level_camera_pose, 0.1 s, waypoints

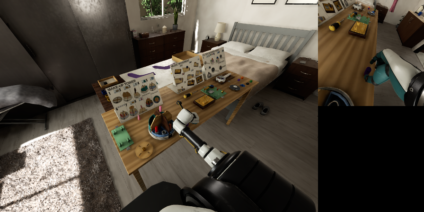R 198 666 544, -13 94 31, 92 0 39, 26, tips 15 19 124, 15 76 126, 6 44 74, -9 40 66, -21 39 59. Base. Head -34 43. Camera 743, -2 69 73, 100 3 0
R550667386487594531592500539026t500500500i500500500m500500500r500500500l500500500 B500500500 E500500

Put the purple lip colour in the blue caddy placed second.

R550668386487594531592499539026i500499499l500500499
